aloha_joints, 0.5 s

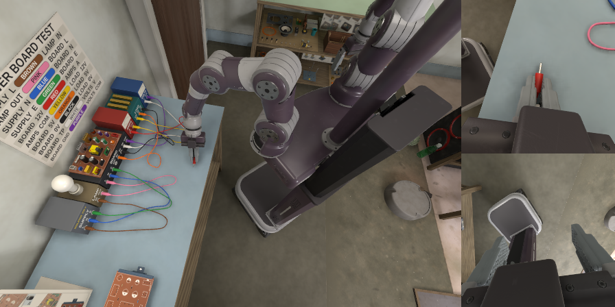R joints 52 -5 16 141 0 28 -31, 189 -353 225, 0 0 -100, -35 -94 0, 94. L joints 27 14 85 60 -42 43 153, 250 401 22, -41 30 -86, 60 80 0, 11. Torso joints 761. Base. Camera -148 513 872, 35 -27 -90, -56 -83 4
[0.477, 0.252, 1.489, 1.053, -0.735, 0.745, 2.667, 0.11, 0.906, -0.089, 0.285, 2.456, -0.005, 0.489, -0.546, 1.00, 0.761, 0.000, 0.000, 0.000]

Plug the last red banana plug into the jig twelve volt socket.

[0.431, 0.034, 1.471, 1.220, -0.748, 0.774, 2.560, 0.00, 0.906, -0.089, 0.285, 2.456, -0.005, 0.489, -0.546, 1.00, 0.761, 0.000, 0.000, 0.000]
